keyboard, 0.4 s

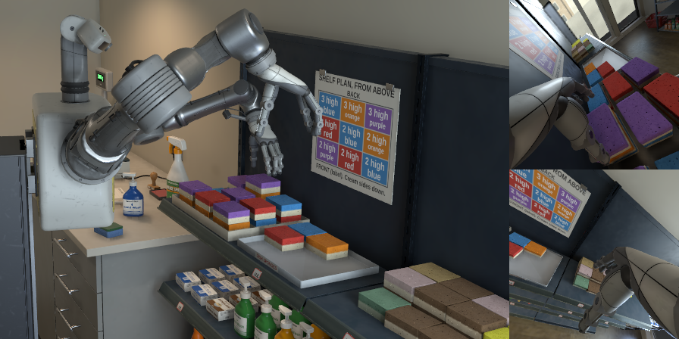R 74 316 1585, 0 100 0, 95 0 30, 104, tips 9 -10 133, 25 112 135, 7 113 135, -11 113 131. L 37 586 2307, 2 100 -2, -49 3 87, 104, tips 8 12 132, 25 -114 133, 7 -115 134, -11 -115 130. Base. Camera 733, 1 25 97, 100 -3 0

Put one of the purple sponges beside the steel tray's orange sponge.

L> a1 r1 w4
